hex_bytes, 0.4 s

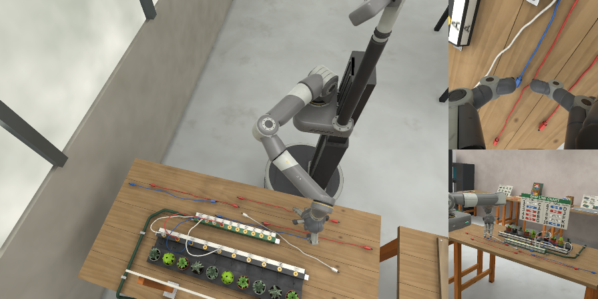R 269 1456 355, -11 98 -19, -13 17 98, 20, tips 0 -23 158, 30 125 157, 0 20 160, -30 119 162. Base. Camera 1547, -8 86 50, 100 9 0

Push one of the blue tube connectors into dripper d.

63C75B9545FA6C9A68DF680080080080080080080080080080081E7E7800800800
